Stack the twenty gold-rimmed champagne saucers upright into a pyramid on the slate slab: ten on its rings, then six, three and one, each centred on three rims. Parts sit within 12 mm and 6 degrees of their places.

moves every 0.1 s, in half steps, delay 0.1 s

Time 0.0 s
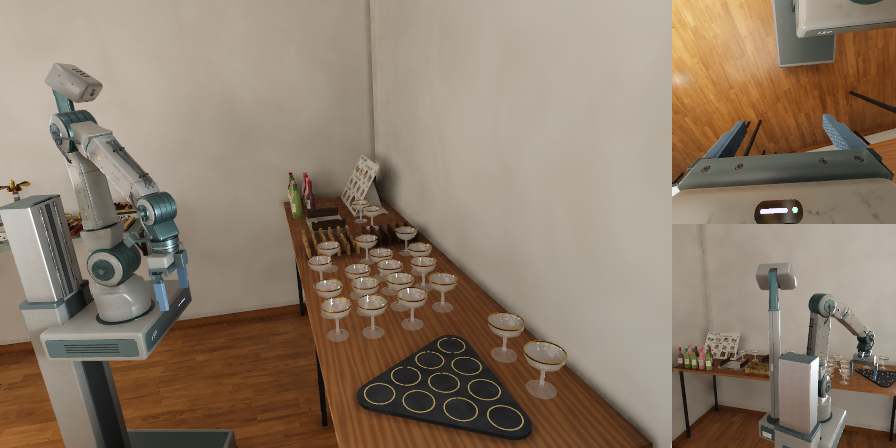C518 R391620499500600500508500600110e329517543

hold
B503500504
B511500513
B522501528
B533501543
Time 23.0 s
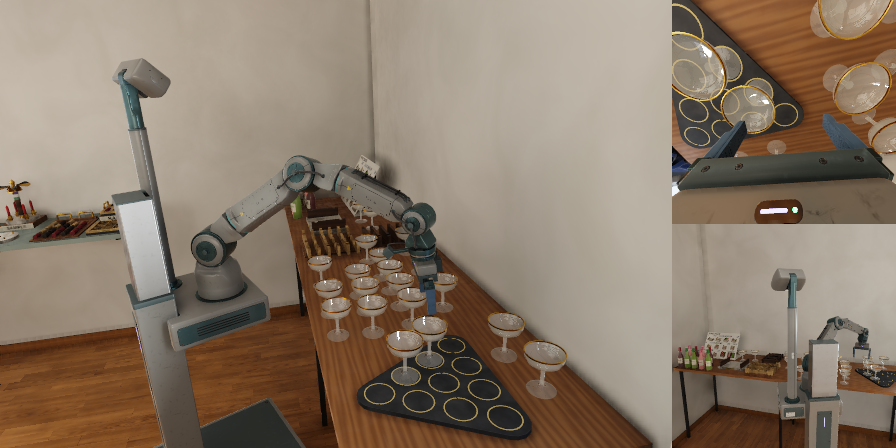C518 R553640516511599500502500600110e474555561

R520500617501500494500
R518500616501500494500e491482567
R518500616499498494500
R518502616499498494500
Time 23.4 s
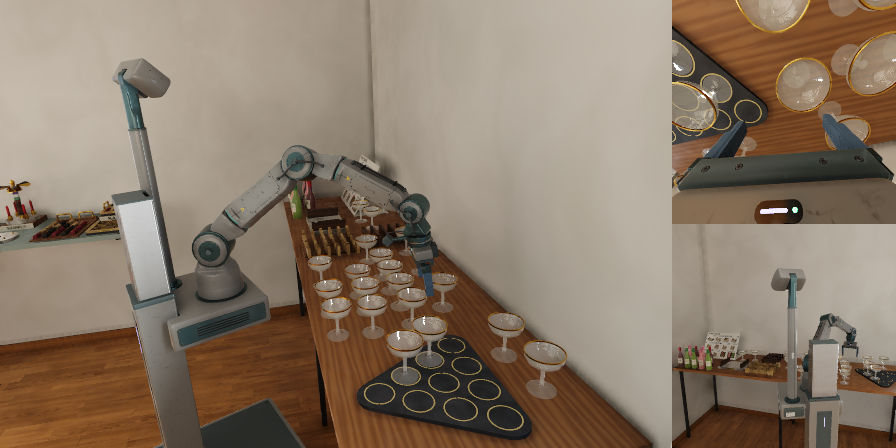C518 R557640541515599500501500600110e472551575

R518502614501498494500
R518500614501498494500
R518500616501498494500
R518500616499498494500
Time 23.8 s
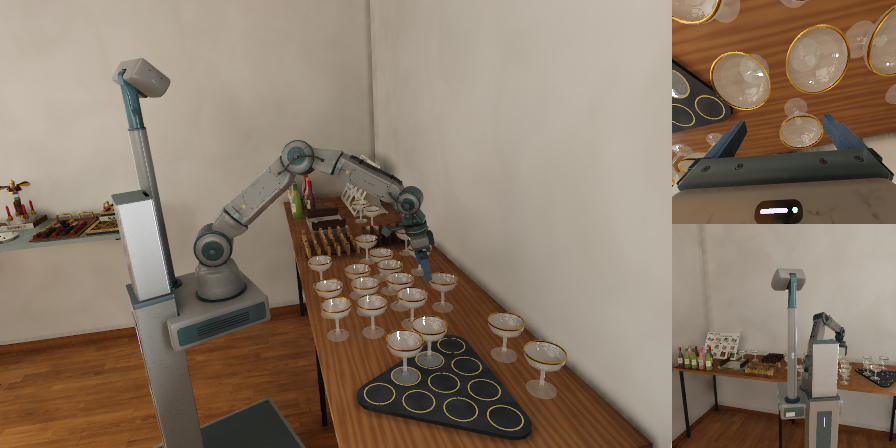C518 R560640562519598500500500600110e471551583

R518500616499498494500
R520502617501498494500
R518502616501498494500
R518502614501498494500
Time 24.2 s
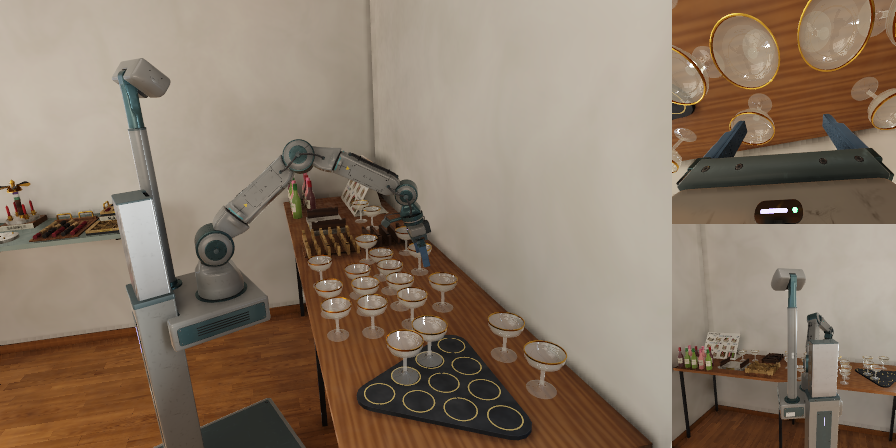C518 R564640586523597500499500600110e469552595

R518500616501498494500
R518500614501498494500
R518502614
R518502616501498496500
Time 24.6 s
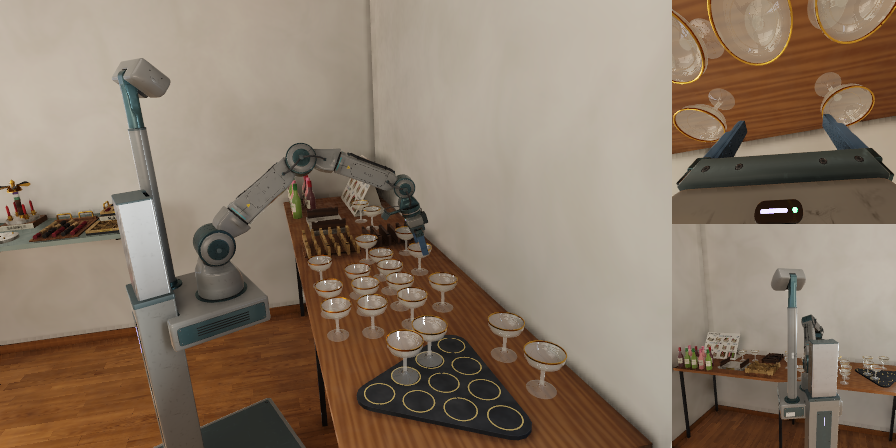C518 R569641613527596501497500600110e469559608

R516508604501498496500
R511518581
R508524552500500498500
R505524529
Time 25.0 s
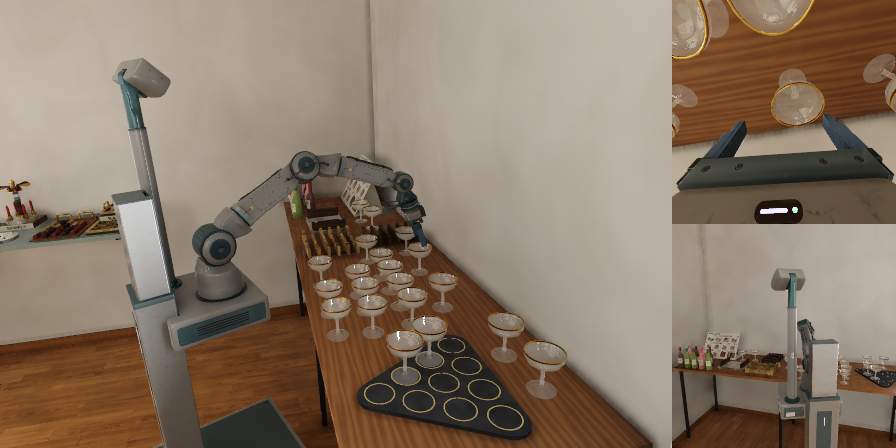C518 R572643633529596501496500600110e471567616

R502514512
hold
hold
R500500498
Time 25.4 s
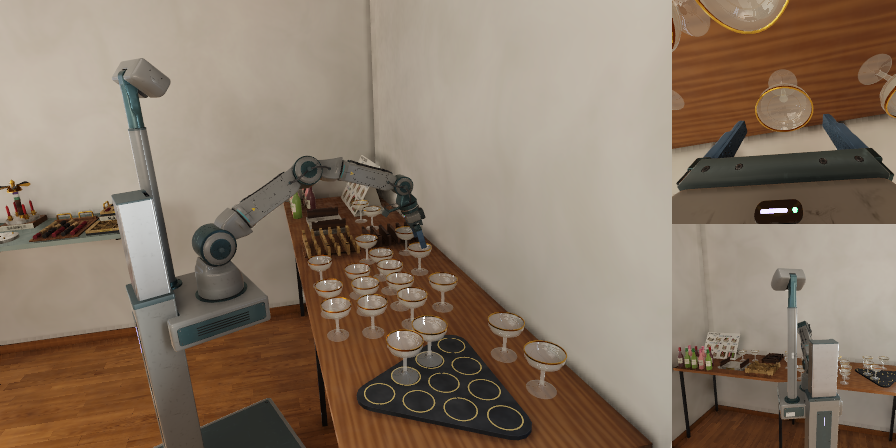C518 R572646636530596501496500600110e471569617

hold
hold
R500516502
R502530502
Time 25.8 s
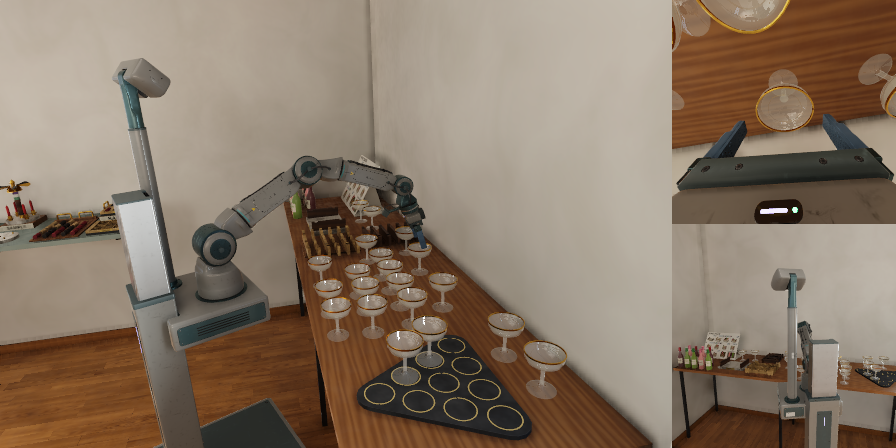C518 R572647636530595501496500600110e472569617

R502540502
R502538500
R500528500
R500516500500500498473
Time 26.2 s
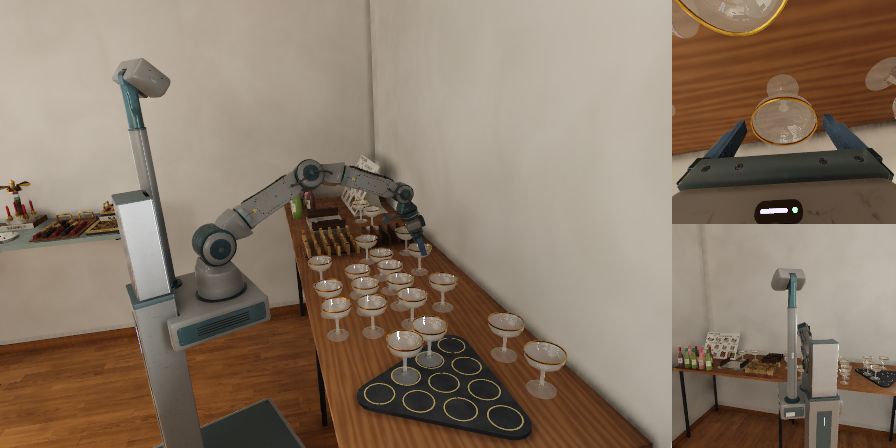C518 R573654636530596501496500600110e473572617

Re497502508
R500498500500500500500
R500498500
hold
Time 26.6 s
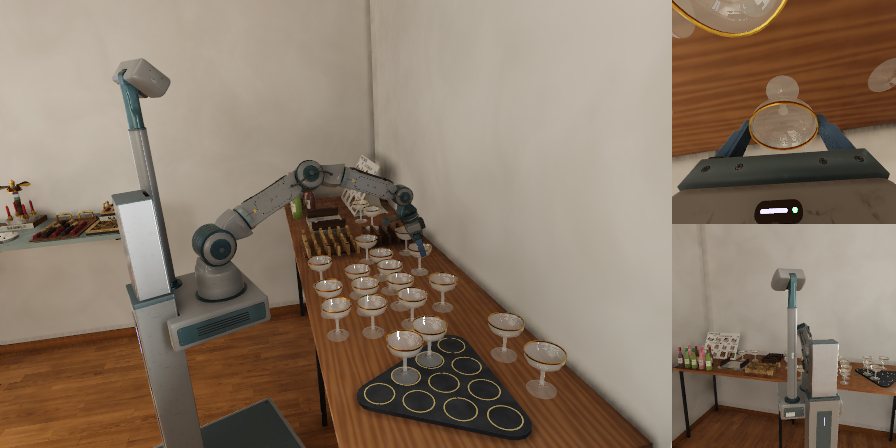C518 R573655636530595501497500600090e473573618

hold
R500498502500500500490
hold
hold
hold
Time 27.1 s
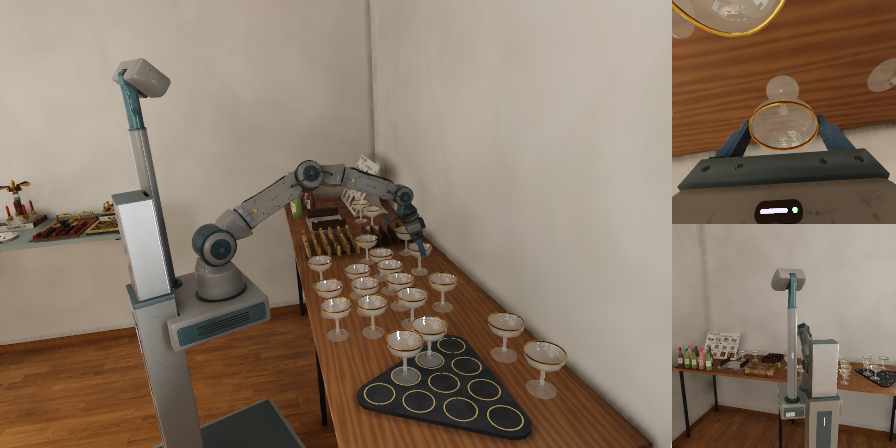C518 R573655636530595501497500600090e473573618

R499490496
R499478492
R497456479
R496442463500502500500
R494436436500506500500
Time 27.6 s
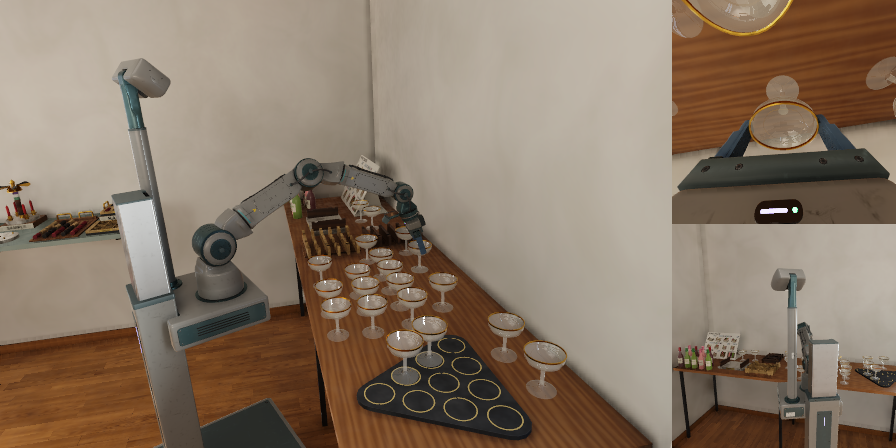C518 R572651635530595501496500600090e472570617

R492440414500508500500
R490444401500510500500
R490448399500510500500
R490450397500510500500
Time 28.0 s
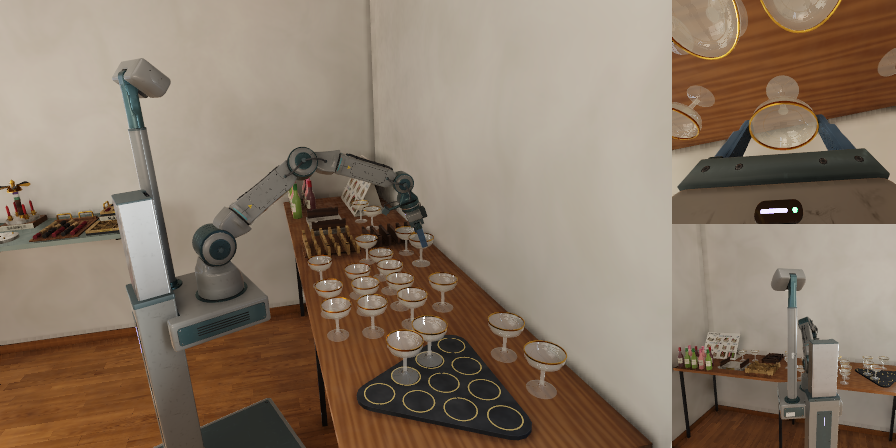C518 R570637616530595499503500600090e468556608

R490452397500510500500
R488450399500512500500
R488454397498512500500
R489462395498514502500
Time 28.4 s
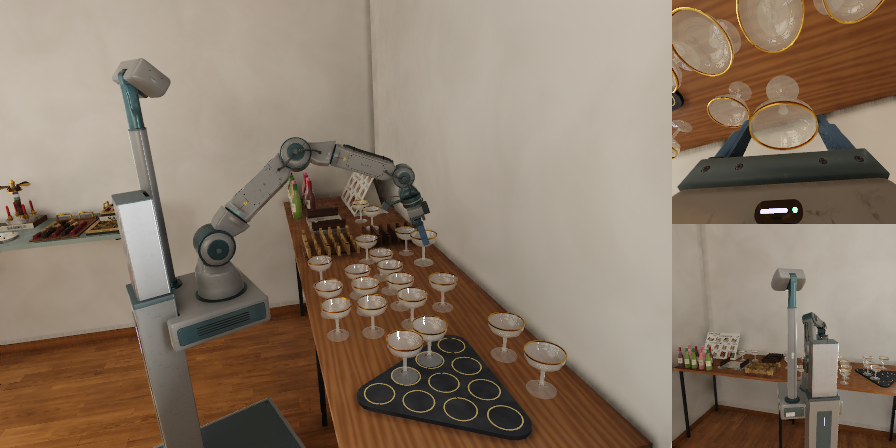C518 R568627594530595497511499599090e465549599

R489470391500514502500
R490480389500514500500e499486465
R490488387500514500500
R490494389500516500500
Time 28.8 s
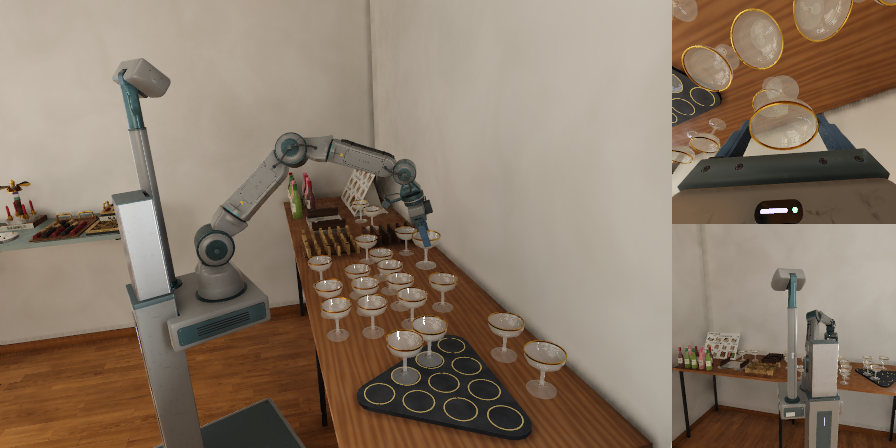C518 R566622574529596494519500598090e464546592

R488496387500516500500
R488496387498516500500
R488496387498516500500
R488496389500516500500
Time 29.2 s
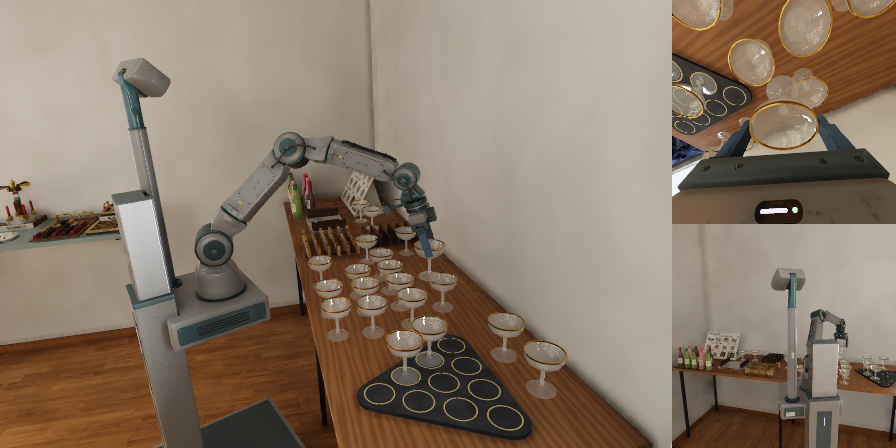C518 R563621548528595490532500595090e466545582

R488496387500514500500
R488494387500514500500
R488496389500514500500
R488496389500514498500
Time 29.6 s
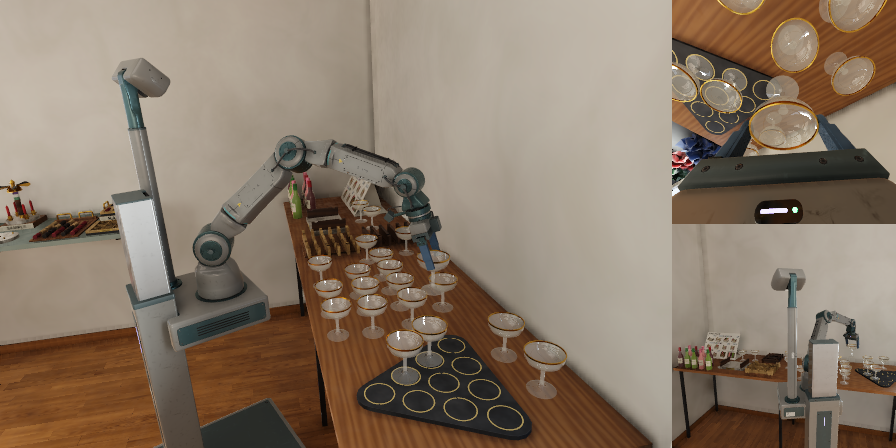C518 R561620524527596488542500591090e469548571

R488496387500514498500
R488494387498514500500
R488496389498512500500
R488496389500512500500
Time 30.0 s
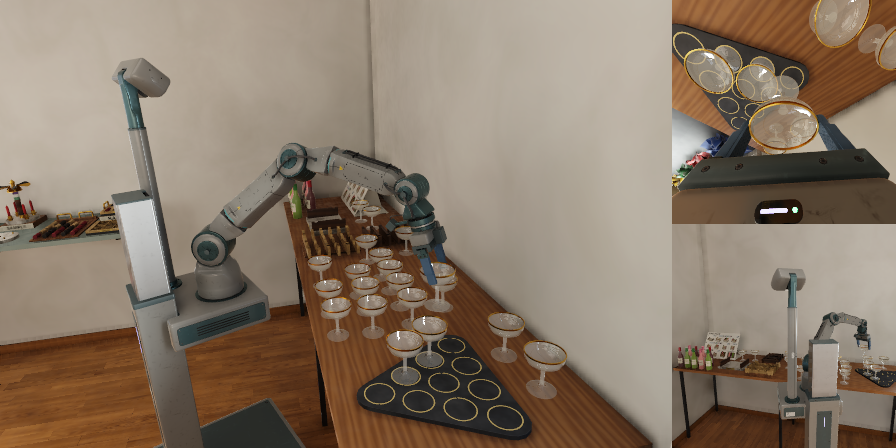C518 R558619500526595485550500586090e472553558

R488498389500510500500
R488512397500508500500
R490530413500508500500
R493558440
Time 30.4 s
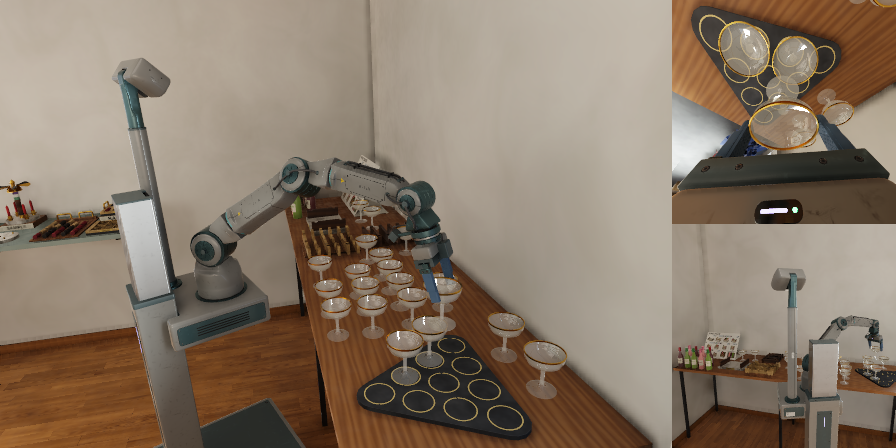C518 R556620481524596483556500583090e474560546

R498582465e515536484
R498586486498502498500e516526499
R499570496
R498544500
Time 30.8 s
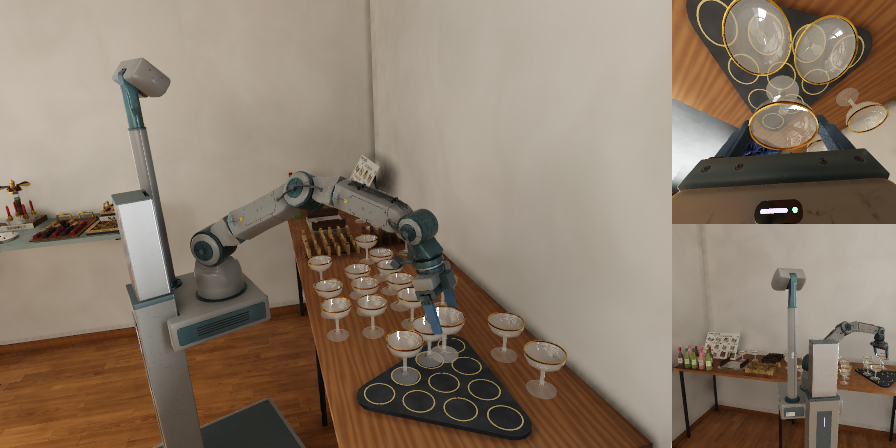C518 R555637471525595482558500581090e477568541

R500524500
R500510502
hold
hold
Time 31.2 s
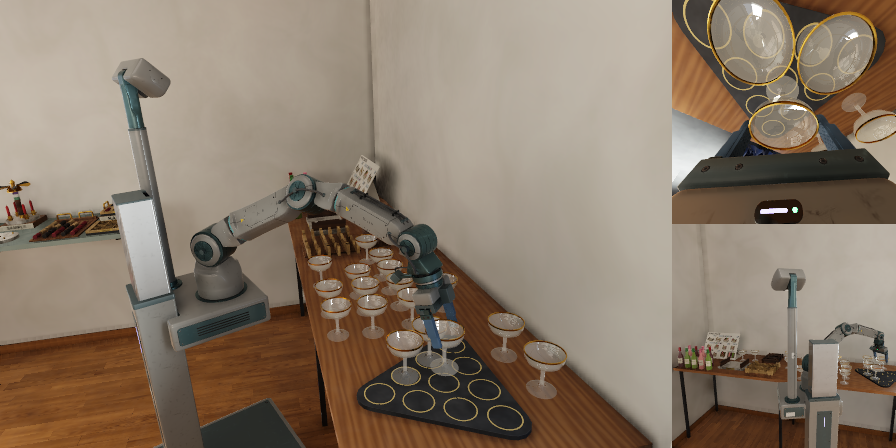C518 R555642471525595482558500581090e477569541

hold
hold
R500508498
R500520498
R500534498
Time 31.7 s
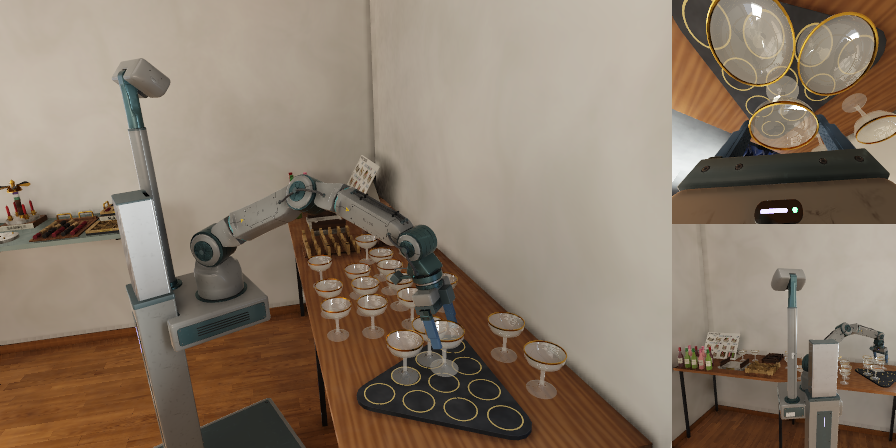C518 R555643471525595482558500581090e478570541

R500538500
R500534500
R500528500
R498518500
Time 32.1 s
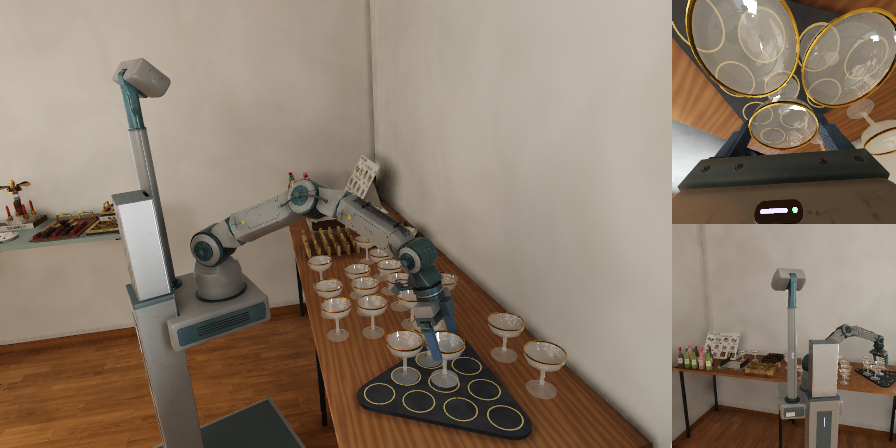C518 R555651471525595482558500581090e479573540

R498510500
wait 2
R500500500
hold
R500500500500500500510
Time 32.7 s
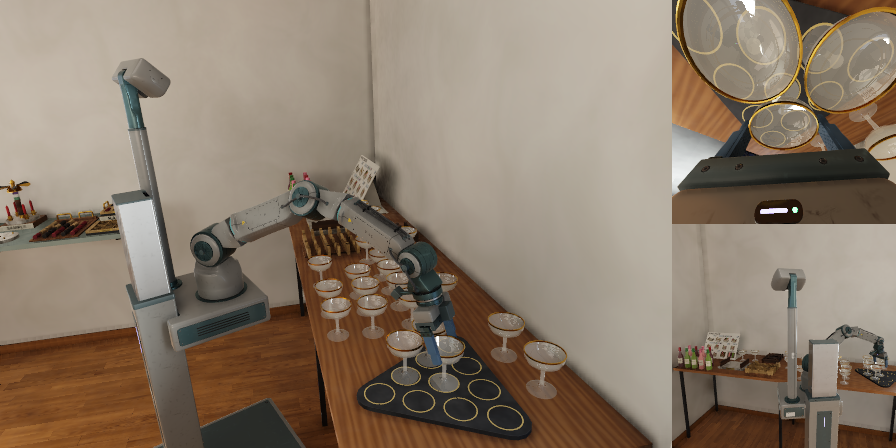C518 R555652471525595482558500581090e479573540

hold
hold
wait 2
R500490502
R500478502
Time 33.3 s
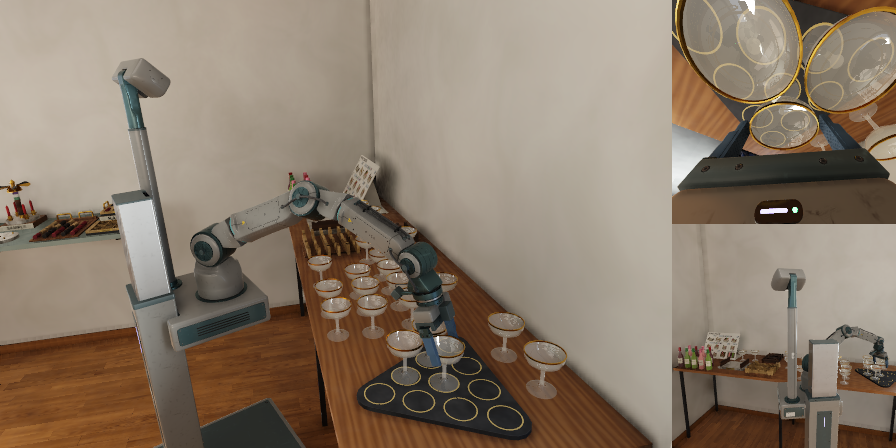C518 R555652471525595482558500581100e479573540

R501454508
R501442518500498500500
R503448547500494500500
R506468578500490500510
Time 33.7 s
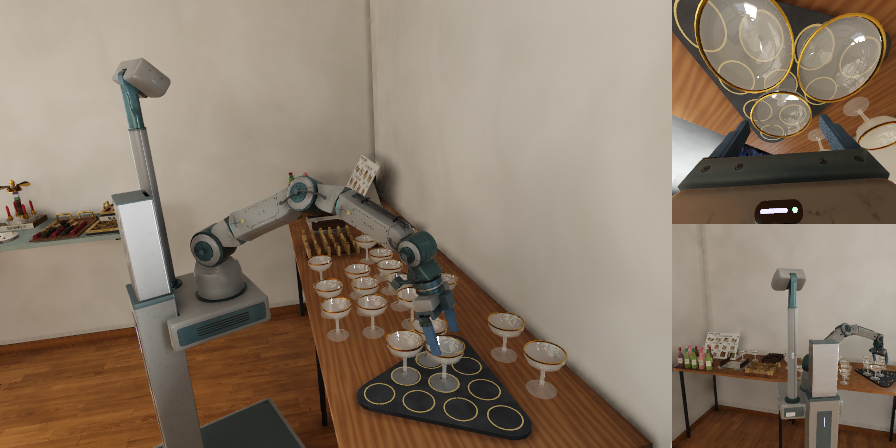C518 R555643474525595482557500582100e477567544

R510486603498488500500
R508496613498486498500
R506500616498486498500
R506500616500484498500e487462571
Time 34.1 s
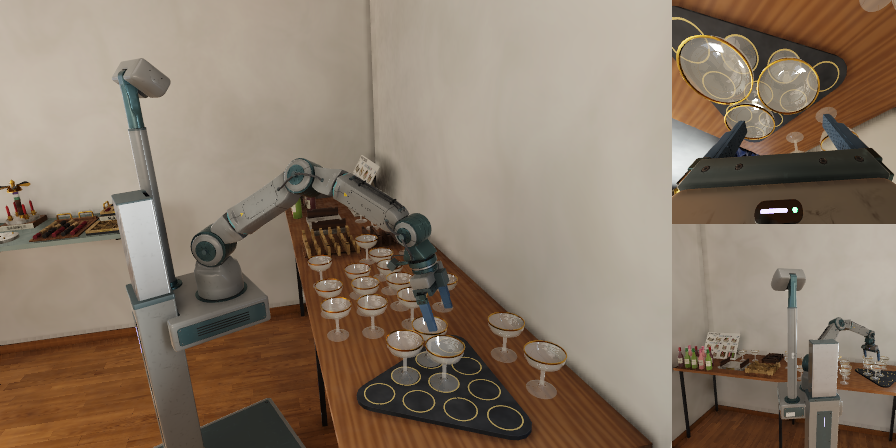C518 R557640495528595484550500587110e474556558

R507500619500482498500e485468568
R508500617498482498500e482470562
R508500617498482498500
R508500617498482498500
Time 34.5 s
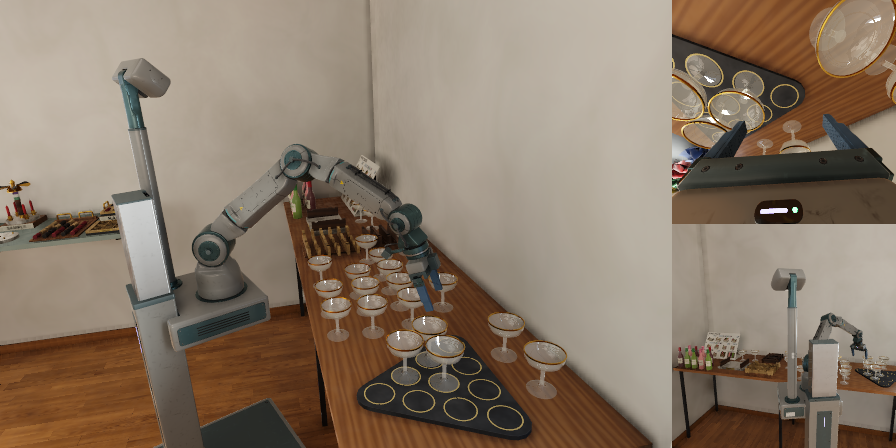C518 R558640516531594487540500592110e472551569

R507500619499480496500
R507500619499480496500
R508500617500480498500
R508500617500478498500
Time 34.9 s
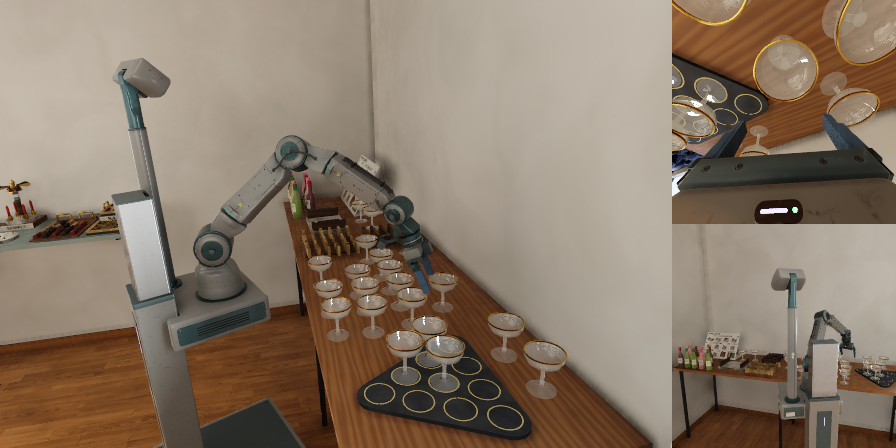C518 R559640541535593490527500596110e467546579

R508500617501478496500
R505500618501478496500
R508498617499478496500
R507500619499478496500
